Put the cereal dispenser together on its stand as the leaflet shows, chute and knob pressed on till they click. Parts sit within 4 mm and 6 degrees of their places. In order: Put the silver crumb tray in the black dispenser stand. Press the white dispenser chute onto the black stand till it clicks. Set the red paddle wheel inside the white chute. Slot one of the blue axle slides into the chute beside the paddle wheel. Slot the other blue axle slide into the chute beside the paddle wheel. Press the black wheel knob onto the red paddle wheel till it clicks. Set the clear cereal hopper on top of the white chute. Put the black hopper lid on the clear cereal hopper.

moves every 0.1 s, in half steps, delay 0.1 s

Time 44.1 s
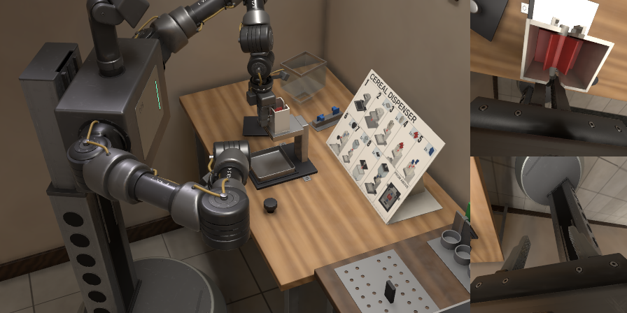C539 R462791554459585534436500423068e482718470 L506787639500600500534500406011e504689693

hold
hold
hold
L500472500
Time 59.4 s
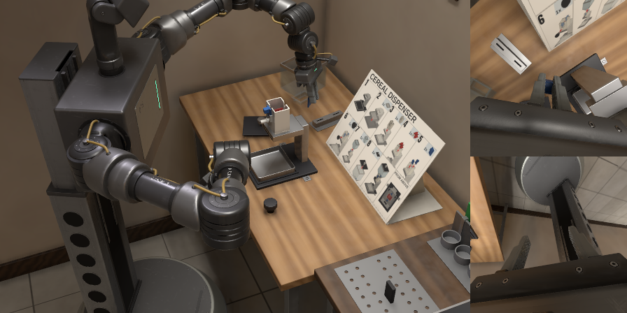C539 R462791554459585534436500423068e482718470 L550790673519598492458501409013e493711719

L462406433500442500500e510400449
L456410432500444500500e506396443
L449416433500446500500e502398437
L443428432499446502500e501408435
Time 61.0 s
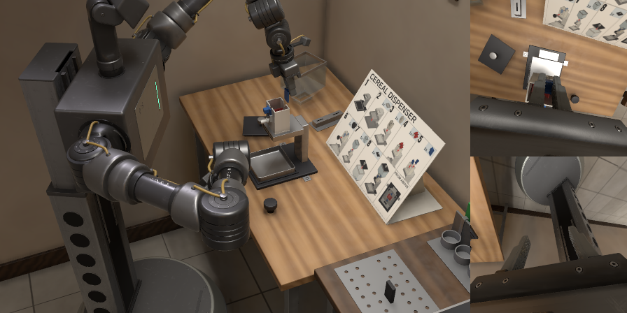C539 R462791554459585534436500423068e482718470 L530765647519598507533500406013e495676695

L496540498
L497540497
L498538499
L500534500
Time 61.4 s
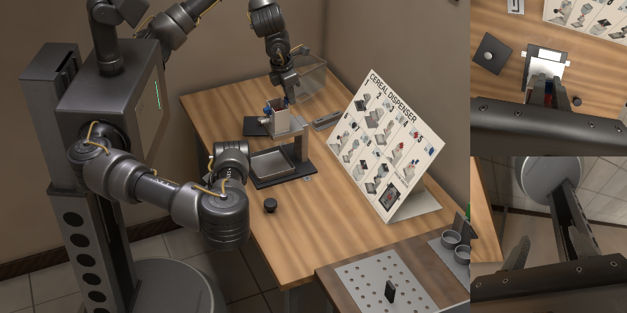C539 R462791554459585534436500423068e482718470 L529773647519598507533500406013e498681695

L500522500
hold
hold
hold
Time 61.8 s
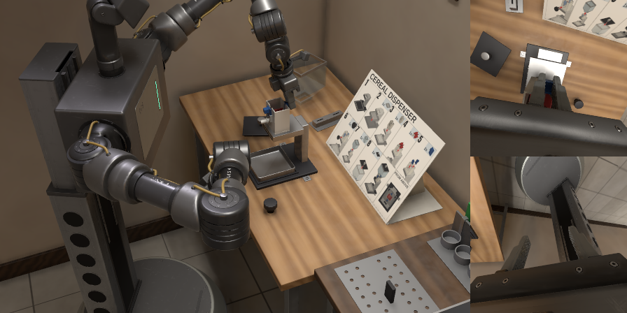C539 R462791554459585534436500423068e482718470 L529776647519598507533500406013e500684695

hold
L500502500500500500523
hold
hold
hold
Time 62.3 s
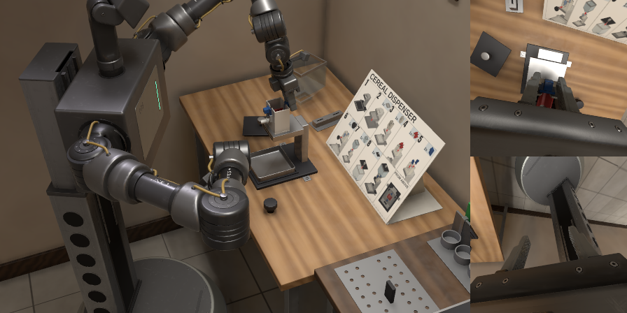C539 R462791554459585534436500423068e482718470 L529777647519598507533500406036e500684695

hold
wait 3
R518510513 L496476498
R538520528 L495454502500498500500e479468502
R559532544 L502458521501494498500e475472513
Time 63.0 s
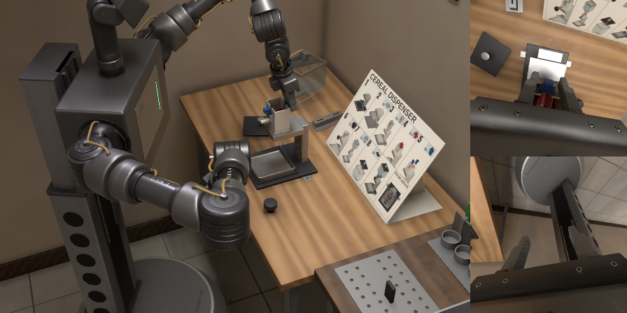C539 R463791555459585534436500423068e483719471 L529775647519598507533500406036e499683695

R573538553 L514478548503490497503
R583544559 L530496579503488497500
R582544561 L540508601502486496500
R580546560 L540516615502486495500
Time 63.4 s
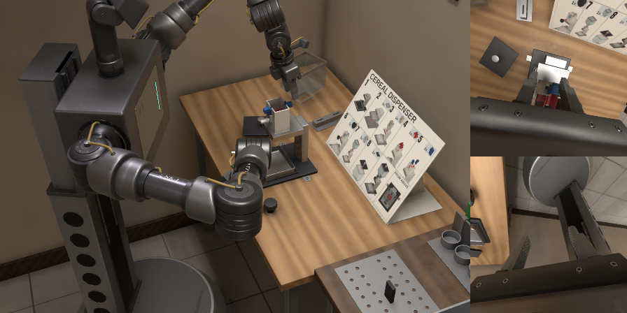C539 R476798564459584534436500423068e490723482 L531769655521597509538501408039e494680701

R582546561 L537518618504488495500e467532564
R583544559 L536522615504488495500e468530556
R584542558499500497500 L536526615504486495500e470534552
R584542558 L534530614503486493500e471538550
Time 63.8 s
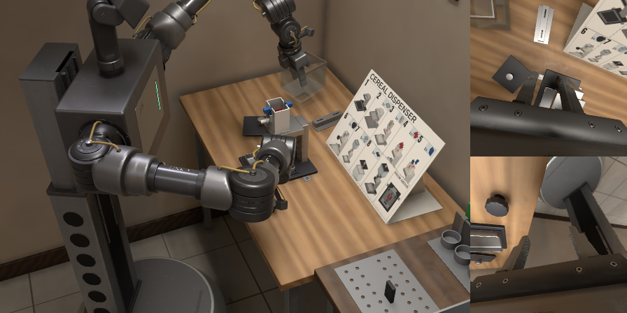C539 R493808577458584534436499423068e496728499 L539773678522597513546501411039e488687714

R580542556 L531532617503486493500
R563534546 L531532615503488493500
R544526533 L532530613504488495500e479548537
R523514517 L534526610504488495500e484548530
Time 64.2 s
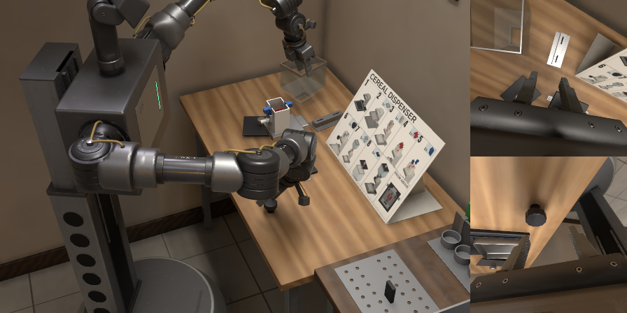C539 R508816587459585533436499423068e500731518 L546780701525596516555500416039e482695723

L532522604502488495500e486548527
L526516584502490495500e489538519
L519510561502494495500e496520509
L513504530502496496500e499506502
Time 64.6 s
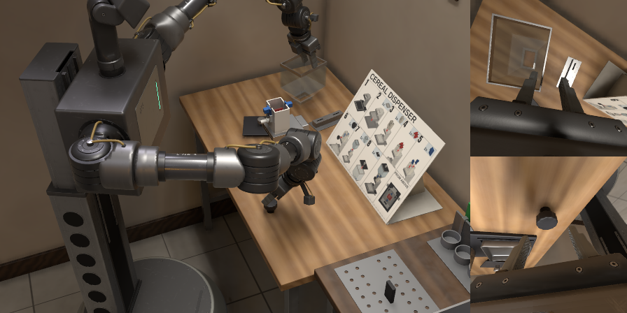C539 R511817590459585534436500423068e500732523 L552785722526595520561500421039e479704729

R501500498
hold
hold
hold
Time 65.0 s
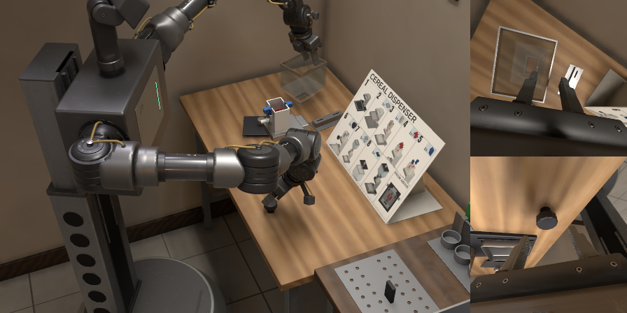C539 R511817589459585534436500423068e500732522 L553785726527594521563500422039e479705729

R498518504
R495536506
R490548508
R490546508
